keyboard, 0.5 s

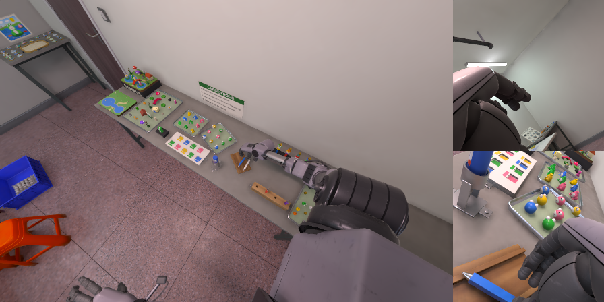R 123 918 485, -5 100 -6, -79 0 62, 19, tips 15 30 124, 22 64 126, 5 64 126, -11 40 66, -27 38 59. L -378 599 -125, -77 61 19, 58 79 -19, 96, tips 15 12 123, 26 -105 124, 5 -106 125, -16 -106 122, -40 -102 103. Base. Camera 983, 0 87 50, 100 0 0

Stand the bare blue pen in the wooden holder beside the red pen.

R> d6 f4 w7 e11 x1
